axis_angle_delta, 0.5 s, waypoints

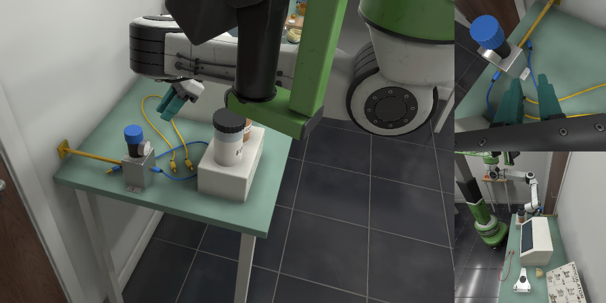R 851 -96 1017, 32 55 -77, 86 -51 0, 24. Base. Camera 267 530 1644, 39 -64 -67, -83 -56 4

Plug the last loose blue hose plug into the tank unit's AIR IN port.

position: 1.0 0.7 -10.1; rotation: -0.31 0.13 0.94 5.1
base: 0.0 0.0 0.0
